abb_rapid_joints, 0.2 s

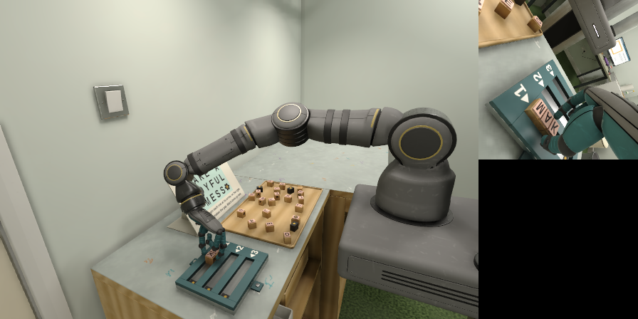R joints 5 82 52 52 -27 90 -153, 471 193 38, 3 24 -97, -100 1 -2, 18, tips 12 20 104, 13 62 105, 6 38 52. Torso joints 573. Base. Camera 126 595 452, 49 -81 -31, -87 -49 -7
MoveAbsJ [5.1,81.6,51.6,52.1,-26.8,90.1,-153.3], vmax, fine, tool0;
g_MoveTo 17.7;
Set_thumb [12.3,19.7,104.2];
Set_index [13.2,62.0,104.9];
Set_middle [5.8,38.0,52.3];
Set_torso [573.1];
Set_base [0.0,0.0,0.0];

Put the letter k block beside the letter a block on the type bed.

MoveAbsJ [7.9,78.6,52.6,55.9,-25.1,89.4,-150.9], vmax, fine, tool0;
g_MoveTo 18.2;
Set_thumb [12.8,17.7,104.1];
Set_index [13.2,61.0,104.9];
Set_middle [5.8,37.1,55.8];
Set_base [-0.1,0.1,0.0];
